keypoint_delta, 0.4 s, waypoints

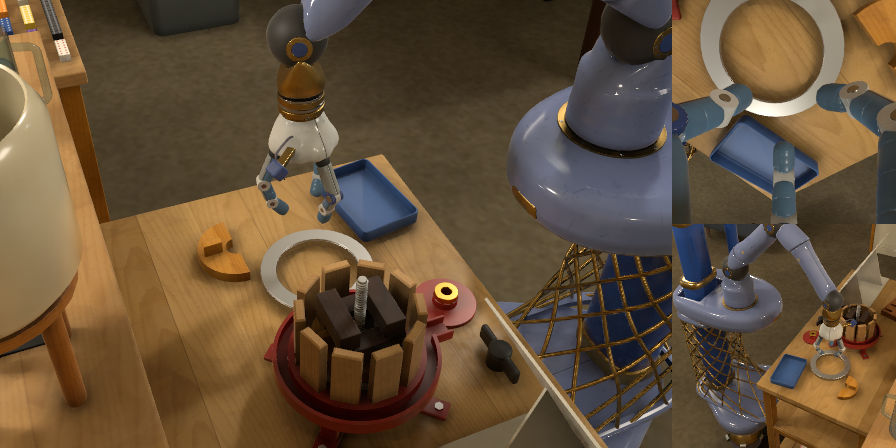R -20 719 829, 5 100 -5, -65 7 76, 52, tips 0 -34 147, 30 17 146, -29 17 147. Base. Camera 843, 2 68 74, 100 -3 0

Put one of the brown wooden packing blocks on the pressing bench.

R539443401517503552479499474t500501500i501501500m500500500 B500500500
